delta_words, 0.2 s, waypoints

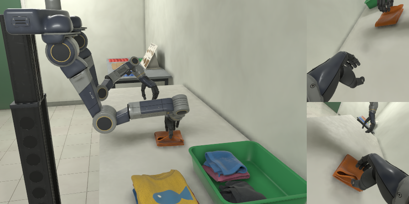R 69 517 1129, -2 99 17, -12 -17 98, 41, tips 15 19 125, 21 75 125, 4 75 125, -13 75 122, -28 78 109. L -33 474 1539, 0 100 0, -90 0 43, 40, tips 15 -20 124, 21 -75 126, 4 -75 125, -12 -74 122, -28 -77 109. Base. Camera 1377, 0 31 95, 100 1 0

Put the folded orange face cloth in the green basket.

R left 2 up 13 away 15 tipnear 4 ccw 1 tipright 1 open 1t500500500i500500500m500500499r500500500l500500500 L right 0t500500500i500500500m500500500r500500500l500500500 B500500500
